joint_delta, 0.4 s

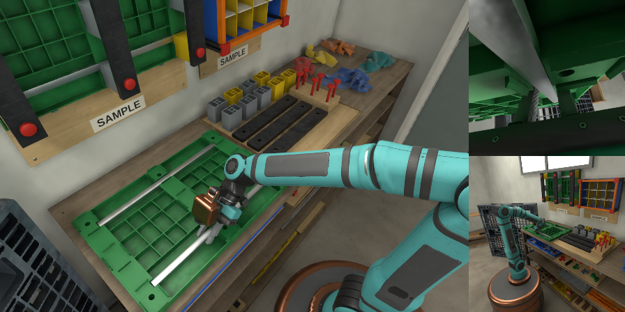R joints -14 -9 131 53 63 -110, 473 270 23, -8 71 -70, -99 -11 0, 27. Camera 88 509 788, 53 -48 -70, -67 -74 1

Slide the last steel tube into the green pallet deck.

R500492488491512517499
